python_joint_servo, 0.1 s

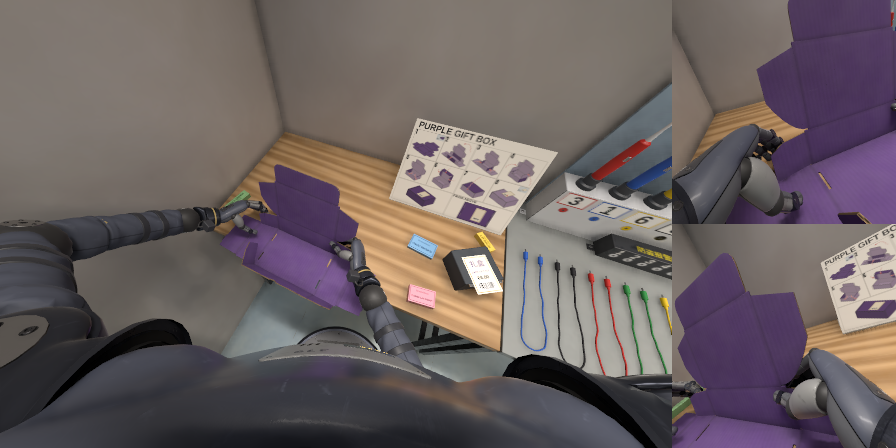R joints -17 -3 -23 90 -24 2 81, 443 41 64, 44 80 -42, 90 -39 19, 0, tips 17 43 123, 21 55 127, 3 50 125, -11 46 117, -27 47 108. L joints 52 58 -103 67 14 34 82, 510 311 46, 1 -55 -83, -89 38 -26, 60, tips 15 -10 125, 21 -85 126, 4 -84 125, -12 -85 122, -27 -87 110. Torso joints 827. Base. Head 5 59. Camera 118 6 723, 52 4 -86, 9 -100 0
right.servo_j([-0.289, -0.048, -0.400, 1.571, -0.426, 0.030, 1.407])
right.gripper.move(0.000)
right.move_thumb(0.017, 0.043, 0.123)
right.move_index(0.021, 0.055, 0.127)
right.move_middle(0.003, 0.050, 0.125)
right.move_ring(-0.011, 0.046, 0.117)
right.move_little(-0.027, 0.047, 0.108)
left.servo_j([0.915, 1.012, -1.790, 1.168, 0.253, 0.597, 1.423])
left.gripper.move(0.060)
left.move_thumb(0.015, -0.010, 0.125)
left.move_index(0.021, -0.085, 0.126)
left.move_middle(0.004, -0.084, 0.125)
left.move_ring(-0.012, -0.085, 0.122)
left.move_little(-0.027, -0.087, 0.110)
torso.move(0.827)
base.move(0.000, 0.000, 0.000)
head.move(0.087, 1.027)

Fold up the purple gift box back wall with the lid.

right.servo_j([-0.286, -0.046, -0.399, 1.560, -0.427, 0.028, 1.406])
right.move_thumb(0.012, 0.076, 0.104)
right.move_index(0.018, 0.022, 0.109)
right.move_middle(0.004, 0.043, 0.121)
right.move_ring(-0.011, 0.043, 0.115)
right.move_little(-0.027, 0.047, 0.109)
left.servo_j([0.872, 1.092, -1.760, 1.319, 0.267, 0.533, 1.358])
left.move_thumb(0.015, -0.009, 0.125)
